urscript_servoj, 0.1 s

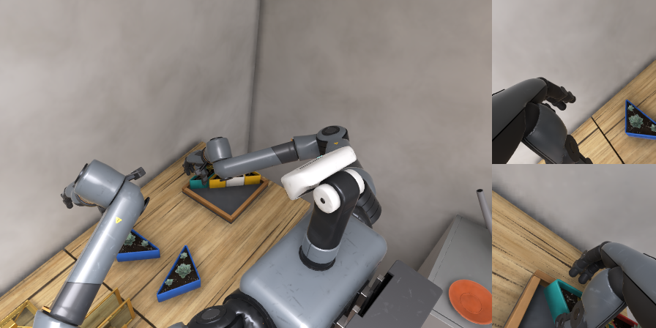R joints 53 62 -73 99 38 -54 68, 651 -224 54, -2 -4 -100, 100 -3 -1, 57, tips 16 11 124, 27 84 125, 6 85 125, -13 40 66. L joints 51 76 -26 133 70 -93 62, 520 198 349, -1 0 -100, -100 0 1, 96, tips 17 13 122, 29 -106 123, 6 -107 125, -18 -107 121. Torso joints 710. Base. Camera -106 417 1117, 45 -54 -71, -73 -68 6
servoj([0.9333, 1.0776, -1.2724, 1.7282, 0.6705, -0.9387, 1.1794]) # right
rq_move(103) # right
set_thumb([0.016, 0.011, 0.124]) # right
set_index([0.027, 0.084, 0.125]) # right
set_middle([0.006, 0.085, 0.125]) # right
set_ring([-0.013, 0.040, 0.066]) # right
servoj([0.8987, 1.3231, -0.4481, 2.3192, 1.2174, -1.6228, 1.0802]) # left
rq_move(0) # left
set_thumb([0.017, 0.013, 0.122]) # left
set_index([0.029, -0.106, 0.123]) # left
set_middle([0.006, -0.107, 0.125]) # left
set_ring([-0.018, -0.107, 0.121]) # left
set_torso([0.710])
set_base([0.000, 0.000, 0.0000])

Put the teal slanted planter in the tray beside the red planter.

servoj([0.9556, 1.1034, -1.2534, 1.7707, 0.7074, -0.9705, 1.1603]) # right
rq_move(96) # right
set_thumb([0.016, 0.008, 0.124]) # right
set_index([0.027, 0.086, 0.125]) # right
set_middle([0.006, 0.087, 0.125]) # right
servoj([0.8978, 1.3241, -0.4468, 2.3203, 1.2180, -1.6225, 1.0804]) # left
